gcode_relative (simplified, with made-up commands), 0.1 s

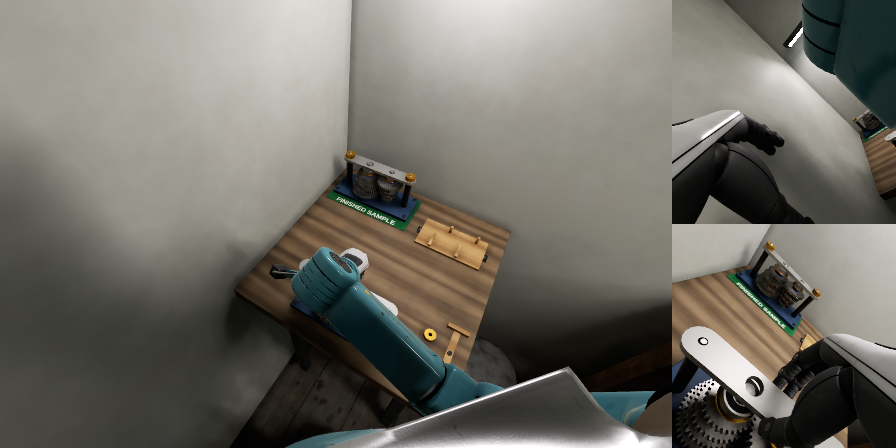R 391 -129 142, 1 1 -100, 68 -74 -1, 30, tips 15 24 124, 24 69 125, 6 69 125. L 129 362 487, 49 -23 -84, -73 42 -54, 96, tips 15 12 123, 21 -106 124, 4 -106 125. Base. Head -16 50. Camera 96 -21 709, 62 -18 -76, -27 -96 0

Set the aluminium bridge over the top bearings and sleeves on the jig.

T1 G91 G1 X-0.4 Y0.2 Z-2.8 A0.0 B0.0 C0.0 S15.2
